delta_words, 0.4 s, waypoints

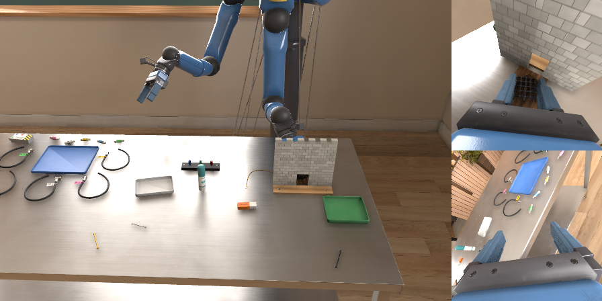R -339 808 1663, -44 57 -69, -56 43 71, 94. L 255 914 1292, 26 54 -80, -95 0 -31, 44. Base. Camera 940, -1 54 84, 100 1 0

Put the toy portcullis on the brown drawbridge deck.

R right 0 tipaway 0 L right 1 down 3 away 2 open 13 B500500500
